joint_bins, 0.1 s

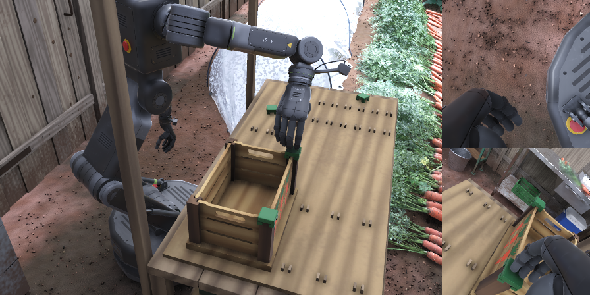R joints 58 130 -78 96 76 -92 119, 3 -736 1046, 0 -1 -100, -86 -52 0, 44, tips 15 17 124, 21 77 125, 4 76 125, -12 77 121, -28 78 109. L joints 23 20 -98 35 65 -25 29, 170 250 411, -65 5 -76, -76 8 65, 42, tips 15 -18 125, 21 -75 125, 4 -75 125, -12 -76 122, -27 -78 109. Torso joints 324. Base. Camera -741 -1327 1672, 52 63 -57, 77 -64 -1

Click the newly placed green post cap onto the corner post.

128 127 126 128 128 130 128 118 128 128 128 128 128 128 128 128 128 128 128 128 128 128 128 128 128 128 128 127 128 129 110 128 128 128 128 128 128 128 128 128 128 128 128 128 128 128 128 128 128 128
